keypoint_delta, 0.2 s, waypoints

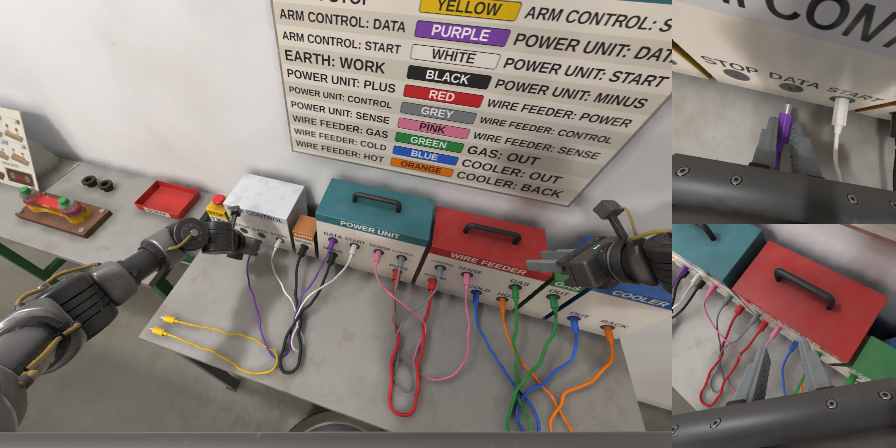R 412 504 309, -28 82 51, 88 0 47, 34. L -258 757 515, 15 87 48, 95 0 -30, 15. Base. Head 0 51. Camera 819, 0 78 62, 100 0 0

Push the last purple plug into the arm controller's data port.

R500500500 L502503505486500505514501496 B500500500 E500500
